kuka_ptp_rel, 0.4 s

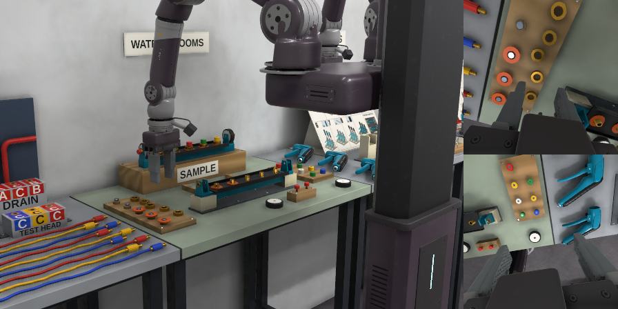R joints 28 26 23 107 0 25 -28, 377 -356 1076, 0 0 -100, 0 -100 0, 94. L joints 12 50 36 82 1 12 -2, 428 266 907, 0 0 -100, 19 -98 0, 45. Torso joints 885. Base. Camera -739 1107 1298, 71 -66 -23, -68 -73 0

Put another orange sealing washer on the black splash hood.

R: PTP_REL {A1 0.06, A2 0.04, A3 0.00, A4 -0.04, A5 0.04, A6 0.01, A7 -0.09}
L: PTP_REL {A1 6.95, A2 8.82, A3 -3.40, A4 -9.07, A5 -0.36, A6 3.62, A7 -3.38}
